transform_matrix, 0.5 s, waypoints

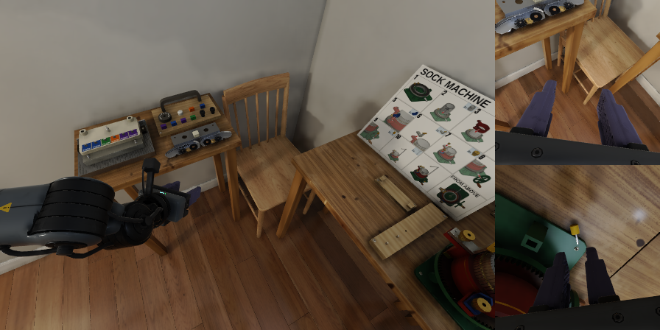R 403 -684 87, -16 5 -99, -24 -97 -1, 22. L 493 196 148, 73 -13 -67, -17 -98 0, 50. Base. Camera 234 8 625, 60 6 -80, 11 -99 0
right matrix: 0.957 -0.244 -0.157 0.403 -0.239 -0.970 0.053 -0.684 -0.165 -0.014 -0.986 0.087; gripper: 0.022
left matrix: 0.660 -0.174 0.731 0.493 -0.117 -0.985 -0.129 0.196 0.742 -0.001 -0.671 0.148; gripper: 0.050
base: 0.000 0.000 0.000

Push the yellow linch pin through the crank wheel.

right matrix: 0.960 -0.227 -0.165 0.416 -0.224 -0.974 0.041 -0.688 -0.170 -0.003 -0.985 0.046
left matrix: 0.661 -0.173 0.730 0.494 -0.117 -0.985 -0.127 0.197 0.741 -0.001 -0.671 0.148
